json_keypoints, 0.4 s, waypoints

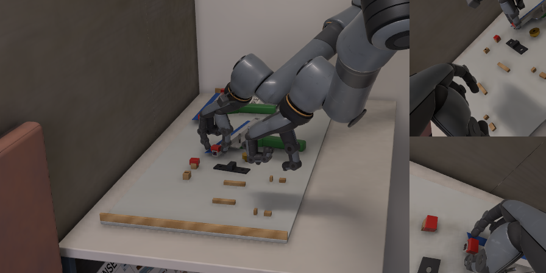R 702 -127 40, 0 -1 -100, 88 -48 0, 17, tips 17 23 123, 26 70 125, 6 43 73, -13 40 64. L 513 119 101, -1 -1 -100, -98 18 1, 30, tips 18 -15 108, 27 -78 109, 6 -44 75, -13 -40 67. Camera 238 1329 650, 30 -88 -36, -95 -30 -5
{"right": {"points": [701.8, -126.1, 159.6, 685.2, -118.5, 39.5, 718.1, -136.4, 39.7], "thumb": [16.7, 22.6, 123.2], "index": [25.6, 69.8, 125.0], "middle": [5.6, 43.4, 72.7], "ring": [-13.1, 40.0, 64.3]}, "left": {"points": [514.4, 119.7, 221.4, 488.7, 123.5, 101.6, 537.7, 114.7, 101.2], "thumb": [17.7, -14.7, 108.0], "index": [26.9, -78.4, 109.1], "middle": [5.6, -43.7, 74.5], "ring": [-13.1, -40.3, 66.6]}}

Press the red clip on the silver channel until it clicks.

{"right": {"points": [689.9, -122.9, 179.8, 673.4, -115.3, 59.7, 706.3, -133.2, 59.9], "thumb": [16.8, 22.1, 123.2], "index": [25.9, 69.8, 124.9], "middle": [5.6, 43.9, 74.0], "ring": [-13.1, 40.2, 66.9]}, "left": {"points": [514.5, 119.7, 221.5, 489.0, 123.4, 101.7, 537.6, 114.8, 101.3], "thumb": [17.7, -14.3, 108.0], "index": [26.8, -78.6, 109.2], "middle": [5.6, -43.7, 74.6], "ring": [-13.2, -40.5, 66.4]}}
